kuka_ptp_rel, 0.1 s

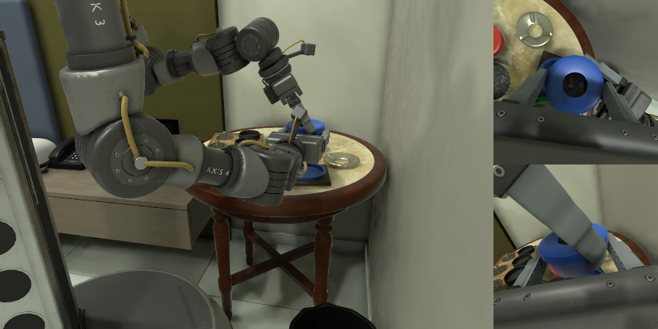R joints -2 -1 -11 75 -34 13 -11, 496 -8 269, 72 69 0, 69 -72 0, 85. L joints 16 2 -45 100 -6 -83 -150, 494 -10 299, 46 -18 -87, -38 -93 0, 86. Torso joints 664. Base. Camera 56 -697 532, 36 85 -38, 91 -40 -4

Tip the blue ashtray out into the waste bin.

R: PTP_REL {A1 -0.02, A2 -0.04, A3 0.01, A4 0.16, A5 0.03, A6 -0.14, A7 0.08}
R: GRIP(69.4)
L: GRIP(76.2)
